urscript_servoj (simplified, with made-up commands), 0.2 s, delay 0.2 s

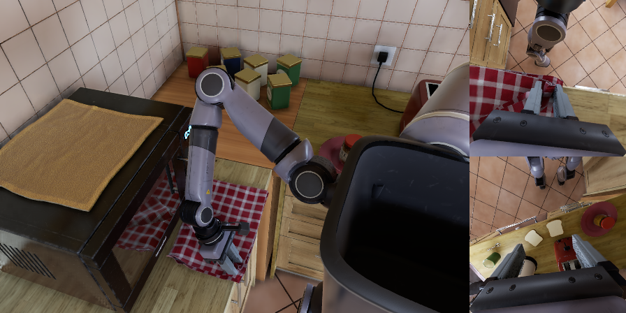R joints 154 20 -121 83 -32 98 -130, 374 -124 401, 0 0 -100, 0 100 0, 94. L joints 150 59 72 132 -122 -46 -76, -77 388 26, 5 -41 -91, -99 -11 0, 26. Torso joints 420. Camera -461 181 844, 64 33 -69, 44 -90 -2
right: servoj([2.6889, 0.3408, -2.1096, 1.4442, -0.5641, 1.7115, -2.2662])
right: rq_move(0)
left: servoj([2.6162, 1.0329, 1.2595, 2.3046, -2.1210, -0.7946, -1.3257])
left: rq_move(185)
set_torso([0.420])

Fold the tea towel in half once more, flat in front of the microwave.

left: servoj([2.6181, 1.0444, 1.2356, 2.2999, -2.1194, -0.8069, -1.3459])
